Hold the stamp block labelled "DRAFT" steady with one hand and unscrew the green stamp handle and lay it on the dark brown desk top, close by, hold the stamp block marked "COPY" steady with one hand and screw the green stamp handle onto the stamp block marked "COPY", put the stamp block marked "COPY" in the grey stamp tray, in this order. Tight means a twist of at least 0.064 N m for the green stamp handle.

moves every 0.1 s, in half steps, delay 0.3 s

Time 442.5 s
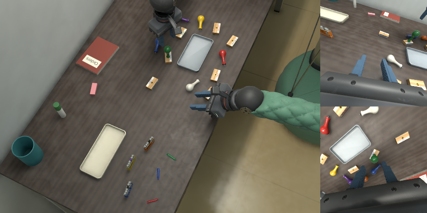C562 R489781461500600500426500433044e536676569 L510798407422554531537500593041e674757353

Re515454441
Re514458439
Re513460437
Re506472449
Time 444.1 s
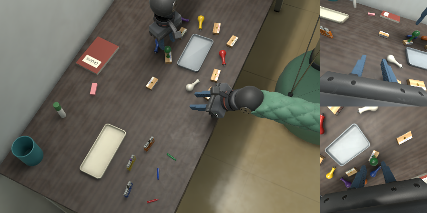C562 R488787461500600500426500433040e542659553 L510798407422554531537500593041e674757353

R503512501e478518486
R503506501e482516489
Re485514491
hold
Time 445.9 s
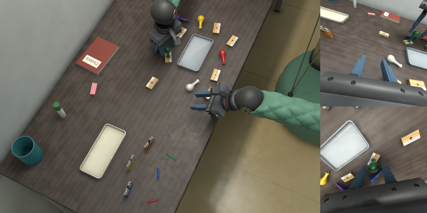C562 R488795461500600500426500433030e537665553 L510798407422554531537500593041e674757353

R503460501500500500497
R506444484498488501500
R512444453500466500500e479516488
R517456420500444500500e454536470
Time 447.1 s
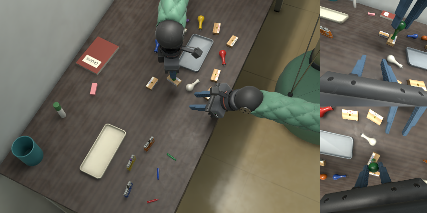C562 R494784425500600501506501400027e523678541 L510798407422554531537500593041e674757353

R506534484e481522463
R504522500 L502496504
R502508504
R503500503500500500500
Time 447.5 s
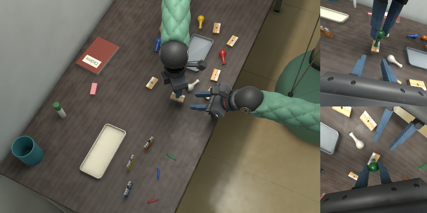C562 R496789413500600500530500405027e517684529 L510798407422554531537500593041e674757353

R503496501
L504496500
hold
L503496501
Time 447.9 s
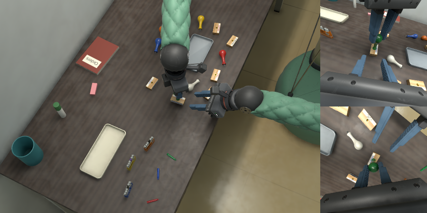C562 R496792413500600500531500405027e516685528 L510798407422554531537500593041e674756353

R503498501 L499498503
R503502501 L493506503
R503506501 L484514507
R503508501 L475522513
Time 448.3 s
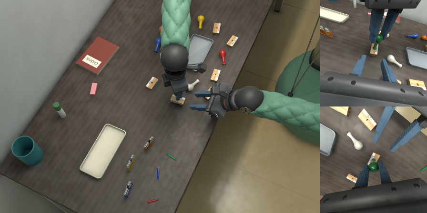C562 R496792413500600500531500405027e516685528 L510798407422554531537500593041e674757353

R503506501 L470528516
R503502503 L471524513
R503500503 L477516512
L484508509
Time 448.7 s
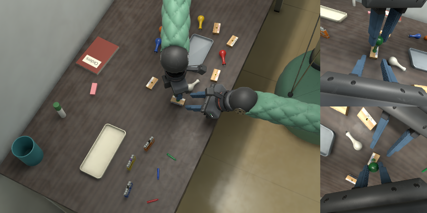C562 R496795413500600500531500405027e515686527 L505802409422554531537500593041e670759355

L490504507
L495500504
hold
hold
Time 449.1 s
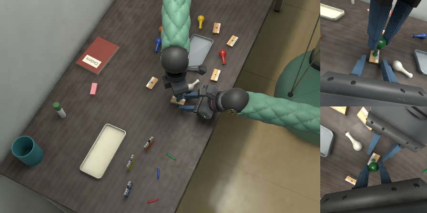C562 R496795413500600500531500405027e515686527 L500806411422554531537500593041e665763359

L503496501500500500460
hold
hold
hold
hold
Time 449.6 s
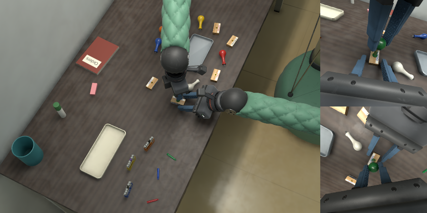C562 R496795413500600500531500405027e515686527 L500806411422554531537500593041e664763360

hold
R503498501501454502500
R503498501501408502500e476550504
R502498504500390500500 Le494512507
R501498502500390500500
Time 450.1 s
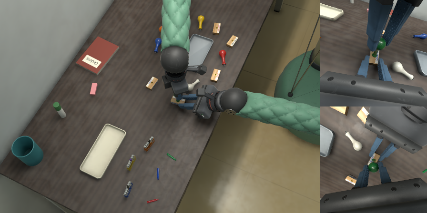C562 R496795413500600500531500405027e515686527 L500806411422554531537500593024e664764360

R503498501500386500500
R503498503500388500500
R503498503500388500500e484540498
R503498503500386500500
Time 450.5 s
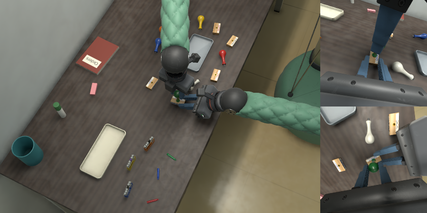C562 R496795413500600500587500450027e511696531 L500806411422555531537500593024e664763360

R503498501500388500500
R503498503500388500500
R503498503500390500500
R503498503500390500500
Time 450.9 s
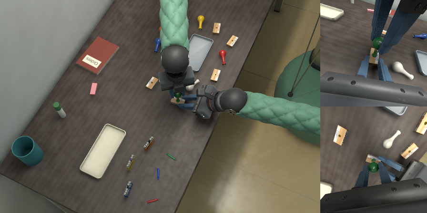C562 R496795413500600500595500530027e508705535 L500806411422555531537500593024e664763360

R503498503500388500500
R503498503501388502500
R503498503501390502500
R503498501500390500500
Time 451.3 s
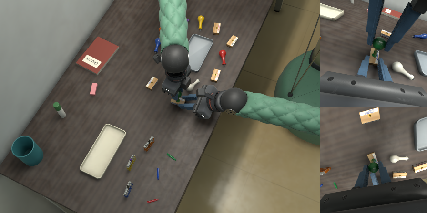C562 R496795413500600499543500590027e506712537 L500806411422554531537500593024e664763360

R503498503502390499500
R503498503500388500500
R503498503500388500500
R503498503500396500500
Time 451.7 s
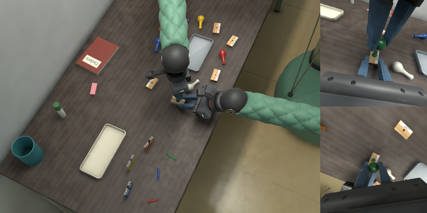C562 R496795413500600500463500593027e505716537 L500806411422554531537500593024e664763360

R503498503500434500500
R503498503500474500500
hold
hold
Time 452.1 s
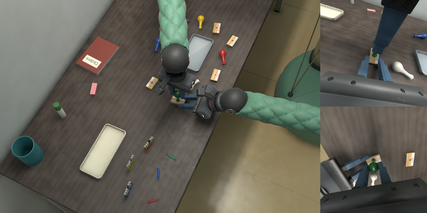C562 R496795413500600500407500538027e504719538 L500806411422555531537500593024e664763360

R503498501500502500507
hold
hold
hold
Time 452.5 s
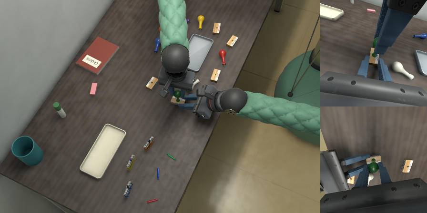C562 R496795413499600500404500526027e504720538 L500806411422555531537500593024e664763360

hold
R503498503
hold
hold
R501496502500508500500
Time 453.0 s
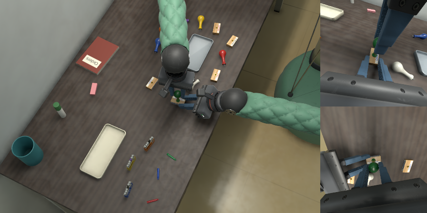C562 R496795413499600500404500527034e504720538 L500806411422554531537500593024e664763360

R501496502500546500500
R503496503500588500500
R503494503500610500500
R503494501500614500500
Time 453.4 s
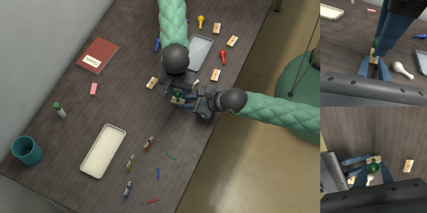C562 R496795413500600500404500529034e504720538 L500806411422554531537500593024e664763360

R503496501500614500500
R503496501500614500500
R502496504500614500500
R503496501500614500500
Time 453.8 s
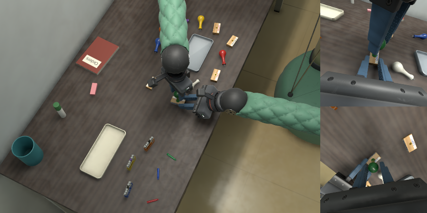C562 R496795413500600500448500585034e505716537 L500806411422554531537500593024e664763360

R503496503500612500500
R503494501500614500500
R503496501500614500500
R501496502500614500500
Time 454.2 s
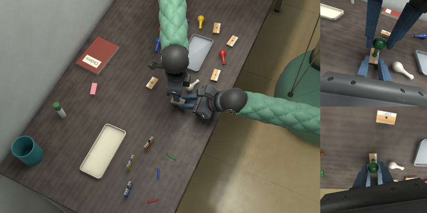C562 R496795413500600500519500598034e506711536 L500806411422554531537500593024e664763360

R502496504500612500500
R503494503500612500500
R503496503500612500500
R503496501500614500500
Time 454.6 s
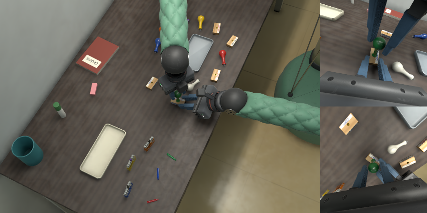C562 R496795413500600500591500541034e507705534 L500806411422554531537500593024e664763360

R503496501500612500500
R503496501500612500500e515458465
R503496501500612500500
R503494501500618500500
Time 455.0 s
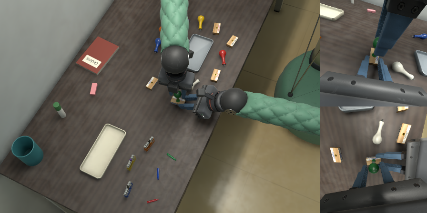C562 R497795413500600500591500460034e510698532 L500806411422554531537500593024e664763360

R502494504500618500500e522450457
R503496503500618500500
R503496501500620500500
R503496501500620500500e530448440
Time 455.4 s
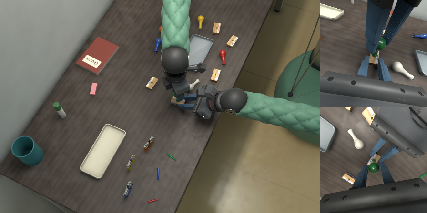C562 R496795413500600500530500405034e515687527 L500806411422554531537500593024e664763360

R501496502500618500500
R503494501501620502500
R503496501501610502491e537454431
R503494501498566501500
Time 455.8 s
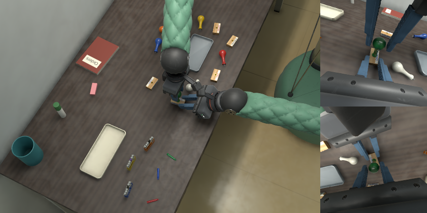C562 R496795413501600500446500416034e522674519 L500806411422554531537500593024e664763360

hold
R502496504500502500500
R502496504500488500497
R503496501500446500500e466540513
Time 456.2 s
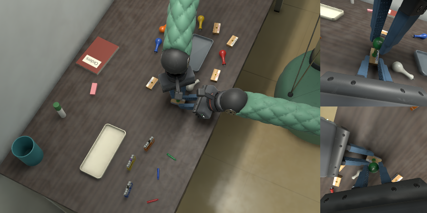C562 R497795413500600500404500473027e531662509 L500806411422554531537500593024e664763360

R503496501500402500500
R503496501500384500500e444576541
R503496503500380500500
R503496501501382502500e452574530
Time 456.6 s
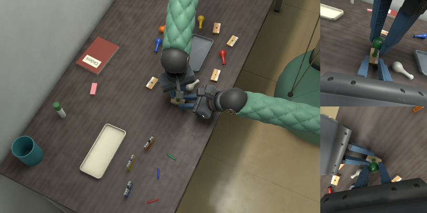C562 R496795413500600500406500466027e529665512 L500806411422555531537500593024e664763360

R503496501500382500500
R504496500500380500500e459572521
R503496501500382500500
R503496501500382500500
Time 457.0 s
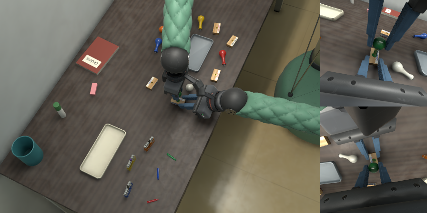C562 R496795413500600500474500403027e519679523 L500806411422555531537500593024e664763360

R503496503500386500500e474558510 L503496501
R503496503500384500500
R503496503500384500500
R503496501500388500500
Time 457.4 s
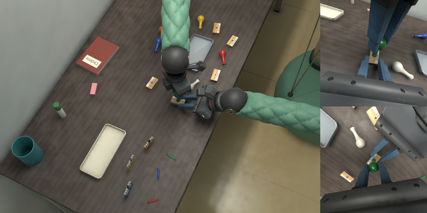C562 R496795413500600500557500418027e512692530 L500806411422555531537500593024e664763360

R503496501500386500500
R503496503502386499500e487532495
R503496503502384499500
R503496503500384500500
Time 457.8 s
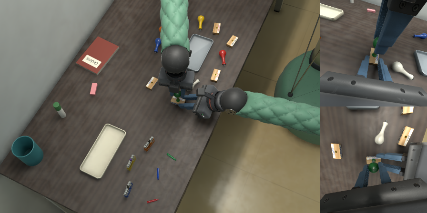C562 R496795413499600500599501489027e509702534 L500806411422555531537500593024e664763360

R502496504500386500500
R502496504500388500500
R503496501500388500500e490528493
R503496501500388500500e487544491
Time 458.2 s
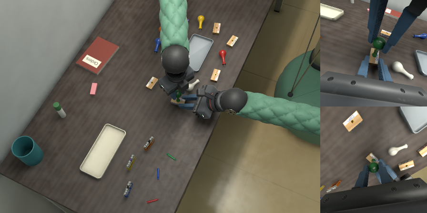C562 R496795413500600500573500568027e506710536 L500806411422555531537500593024e664763360

R503496503500390500500
R502496504500392500500
R503496503501390502500
R503496503501390502500
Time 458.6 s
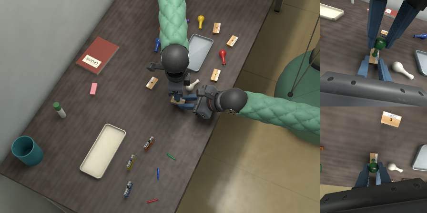C562 R497795412500600500499500600027e504718538 L500806411422555531537500593024e664763360

R503496503500390500500e496510491
R503496501500394500500
R501496502500430500500
hold
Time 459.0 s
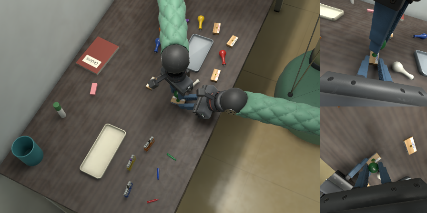C562 R497795413500600500427500568027e504721538 L500806411422554531537500593024e664763360

R503496503500496500500
hold
R503496503500500500507
hold
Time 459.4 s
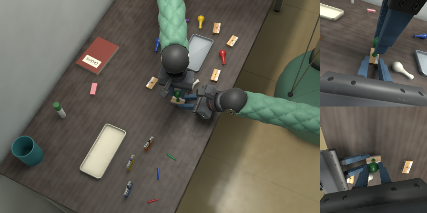C562 R496795413500600500403500524027e503723538 L500806411422555531537500593024e664763360

hold
hold
R503496501500506500500
R503496501500542500500
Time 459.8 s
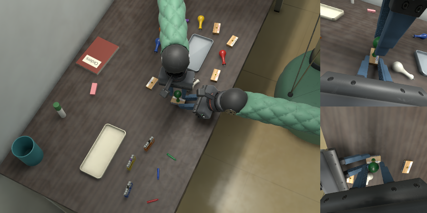C562 R497795413500600500403500523034e503723538 L500806411422555531537500593024e664763360

R501496502500582500500
R501494502500602500500
R503496503500608500500e501488487
R503496503500608500500
